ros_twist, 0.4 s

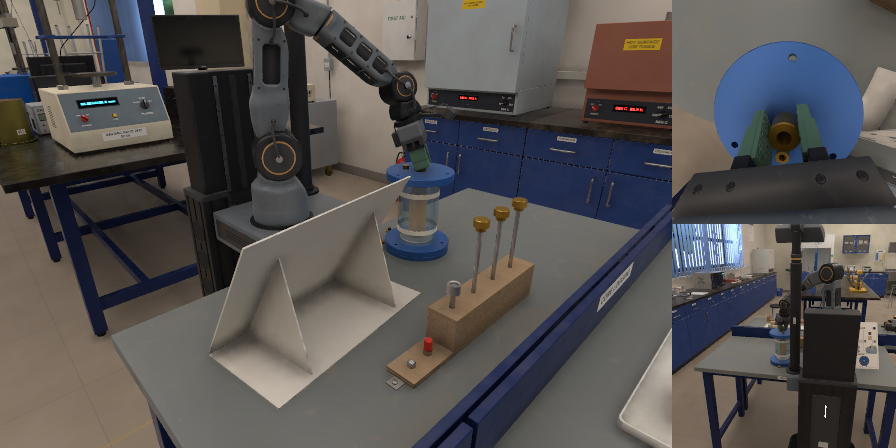R 265 293 1060, 30 19 -94, 54 -84 0, 29. Base. Camera 875 -553 1334, -68 62 -39, 68 74 -3

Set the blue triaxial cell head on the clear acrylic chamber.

twist: {linear: {x: -0.001, y: 0.000, z: -0.003}, angular: {x: 0.00, y: 0.00, z: 0.00}}
gripper: {position: 0.042}
cmd_vel: {linear: {x: 0.000, y: 0.000}, angular: {z: 0.000}}
